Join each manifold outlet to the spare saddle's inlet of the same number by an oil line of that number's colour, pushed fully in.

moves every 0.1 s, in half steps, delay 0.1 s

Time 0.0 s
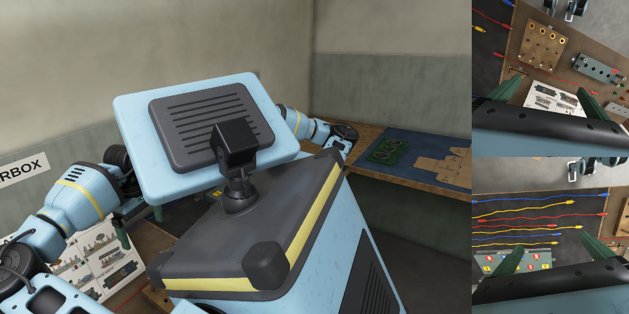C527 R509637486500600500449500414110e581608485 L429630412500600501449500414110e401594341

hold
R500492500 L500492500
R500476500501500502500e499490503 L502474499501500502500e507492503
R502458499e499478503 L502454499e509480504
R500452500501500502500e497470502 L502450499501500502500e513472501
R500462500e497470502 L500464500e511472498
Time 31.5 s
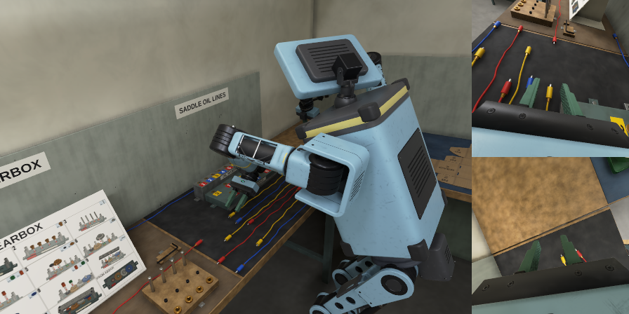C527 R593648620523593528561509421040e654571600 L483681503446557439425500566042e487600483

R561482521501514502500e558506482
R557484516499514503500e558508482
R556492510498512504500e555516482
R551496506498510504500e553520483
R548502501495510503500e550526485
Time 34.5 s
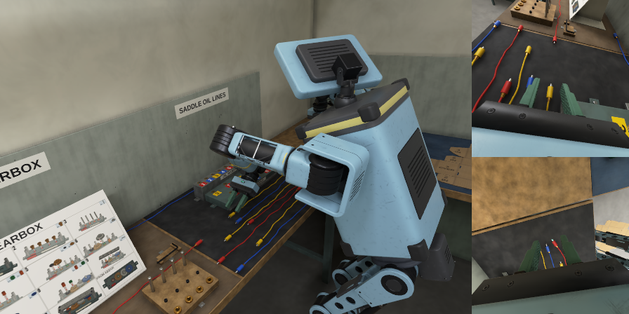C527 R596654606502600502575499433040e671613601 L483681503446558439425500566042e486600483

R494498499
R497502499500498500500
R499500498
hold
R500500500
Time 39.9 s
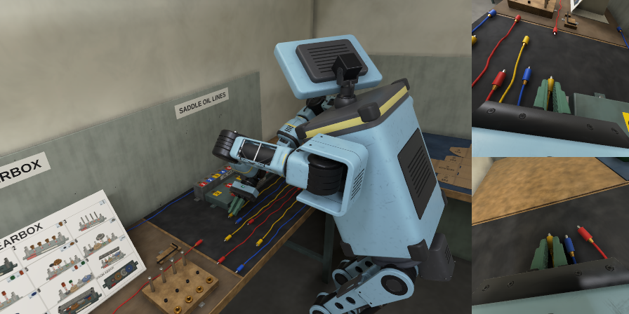C527 R570689602554557562575500434012e594612600 L483688505446557439425500566012e488606485

R497482495 L503482505
R492470491495500503500 L508470509504500495500
R486462485491500508500e507462503 L514462515509500492500
R484460482486500511500e506448501 L516462518514500489500
R483466480484500512500e509454504 L516468518515500486500
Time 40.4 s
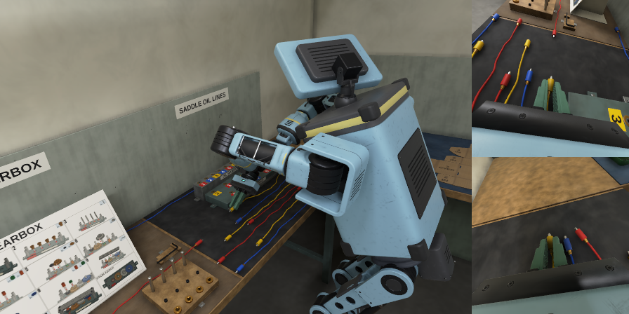C527 R567681599551564558575500434012e595604601 L485680508449564442425500566012e487599483

R488478484486500511500 L512478516511500488500
R492486491491500508500 L509484511509498492500
R495492496 L506492506
R499498498 L501498502502500499500
hold
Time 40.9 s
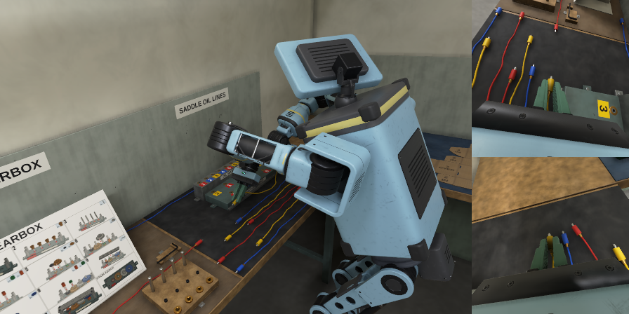C527 R565678597547571553575500434012e597600602 L487677510454571447425500566012e485596481

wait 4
L499500498
hold
hold
hold
R498496494498502504500 L503496498502498499500
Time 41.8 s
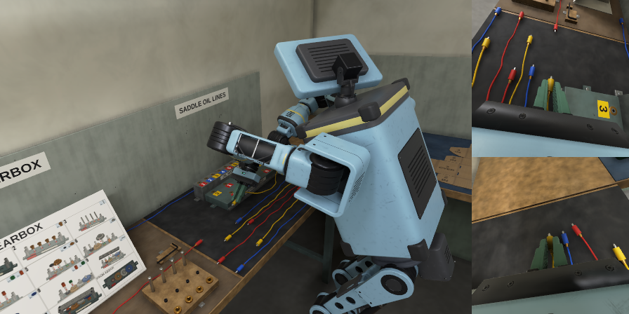C527 R565678597547570553575500434012e597600602 L487677510453571447425500566012e485596480

R497492488497506507500 L505492497506494498500
R492482477495512510500 L510484494511488495500
R490476466492516514500 L514476491515482493500
R487468456488522519500e508476502 L516470488519478493500
R486466452487524520500e505460497 L517466487523474492500e479468452
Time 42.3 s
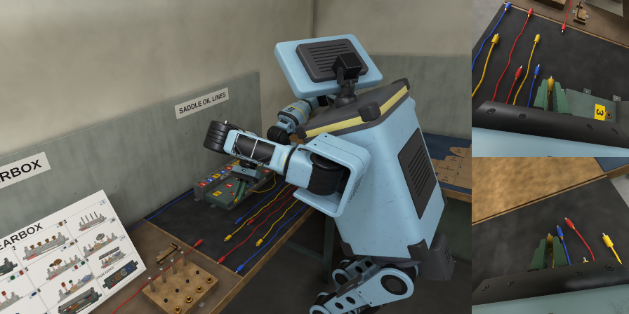C527 R563673589544579543566504425012e599597603 L490672508463579450417496556012e481592474

R484462449488526522500e508462497 L519464485525472491500
R484460449487526525500e514472500 L520462487525472491500
R484466449486526523500 L522468486522474491500
R482460450486526523500 L520460490524474489500
R484464449487526520500 L519464488524474489500
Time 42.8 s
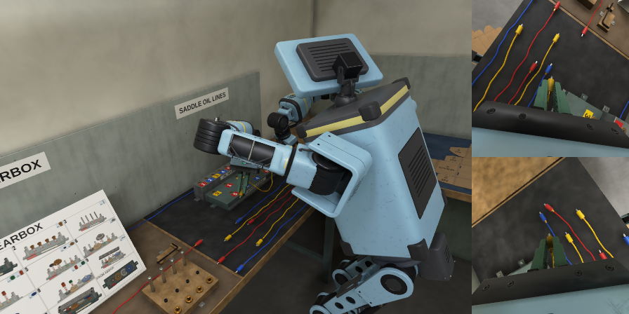C527 R559663576534591524545506411012e602590603 L495662504481591463406494532012e476585458

R482462450486526523500 L516462488524474489500
R482460450486526523500 L519462488522472491500
R482460450486526523500 L520462490522472491500
R481462451488526522500 L520462490525474491500
R481462451488526522500 L517462489525474491500
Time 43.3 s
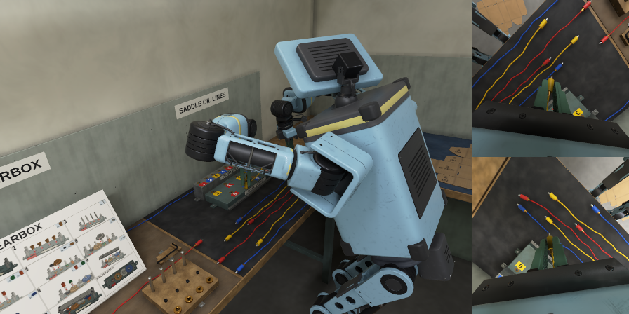C527 R554652562517598506521502402012e606587604 L500652501496598482400498507012e472581441

R479460449486526523500 L517462489524474489500
R478460450486526523500 L516462492522474491500
R468460457486526523500 L510462496523474492500e504492438
R453462463489524524500 L499464503525474491500
R427470475492522524500 L479470516525476494500
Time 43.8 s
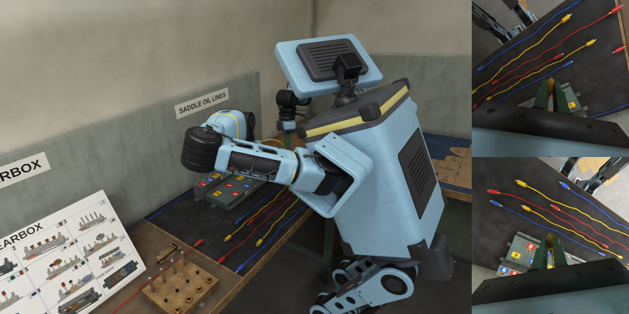C527 R546642550496600493498493400012e607584603 L503642500506600506402507483012e472580424

R403476488493520523500 L463478528524480497500
R391488503496514519500e451498479 L452488540519486500500
R388494514499510517500e447502477 L447496543515490502500
R390498520500508514500e446506475 L445500544514492503500
R392500521501506513500e445510473 L442500544512494504500
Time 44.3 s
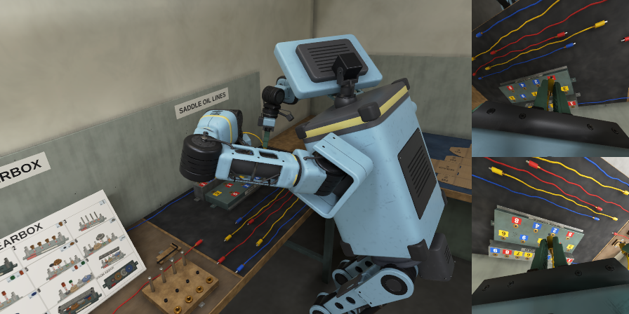C527 R518638551478597491487488402012e595585598 L491638509505597524405512472012e472583421

R391500522501506513500 L442500544512494504500
R389500523501506513500 L444500545514492503500
R389500523501506513500 L444500543511492502500e498504515
R391502522504506514500e441510455 L444502543512494504500e497502518
R398512522504506514500e445512454 L447512543513494506500e495510518
